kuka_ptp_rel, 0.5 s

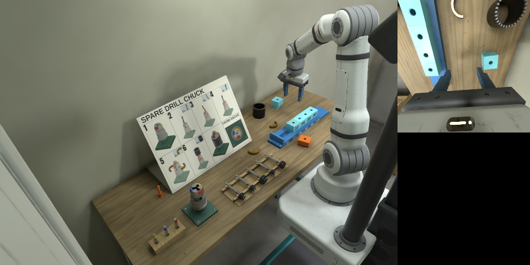R joints 30 12 116 -6 49 -121, 436 -241 993, 1 -10 -100, 100 7 0, 62. Torso joints 456. Base. Camera -199 753 1690, 65 -45 -61, -63 -77 -9

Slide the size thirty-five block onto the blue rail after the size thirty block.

PTP_REL {A1 -2.65, A2 8.73, A3 -11.68, A4 4.65, A5 5.46, A6 -2.37}
